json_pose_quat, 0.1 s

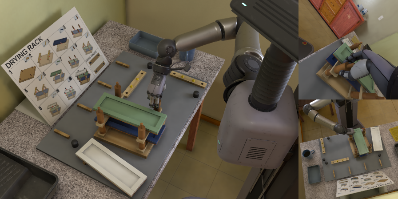R 327 -222 151, 1 2 -100, 28 96 2, 21, tips 13 20 104, 20 53 105, 5 54 105, -8 36 47. Base. Camera 256 550 1055, 9 -65 -75, -99 -14 1
{"arm": {"position": [0.327, -0.222, 0.151], "rotation": [0.001, 0.142, 0.990, 0.011], "gripper": 0.021, "thumb": [0.013, 0.020, 0.104], "index": [0.020, 0.053, 0.105], "middle": [0.005, 0.054, 0.105], "ring": [-0.008, 0.036, 0.047]}, "base": [0.000, 0.000, 0.000]}

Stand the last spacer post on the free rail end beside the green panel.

{"arm": {"gripper": 0.027, "thumb": [0.013, 0.017, 0.104], "index": [0.020, 0.057, 0.105], "middle": [0.005, 0.058, 0.105], "ring": [-0.008, 0.035, 0.047]}}
